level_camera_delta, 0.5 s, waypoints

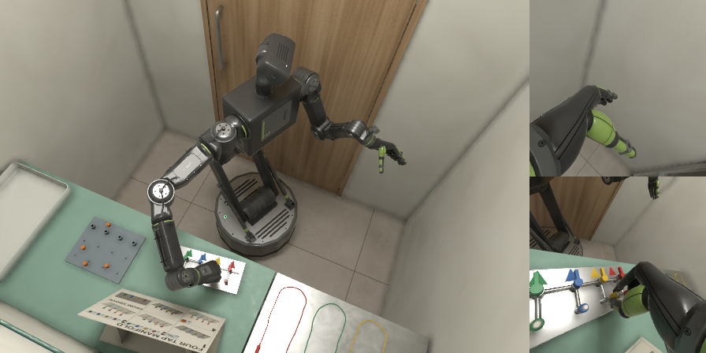R -156 1465 418, 3 100 1, 84 -3 53, 2, tips 16 34 124, 16 57 125, 7 45 63, -10 43 56, -22 42 50. L 578 1359 851, 34 49 -80, -90 -9 -43, 96, tips 15 12 123, 21 -106 124, 4 -106 125, -13 -107 122, -28 -104 102. Base. Camera 1542, 3 86 50, 100 -3 0

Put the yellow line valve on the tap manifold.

R498500501500499500498t502516495i503485494m500500500r500500500l501499501 L500500500500500500500 B500500500
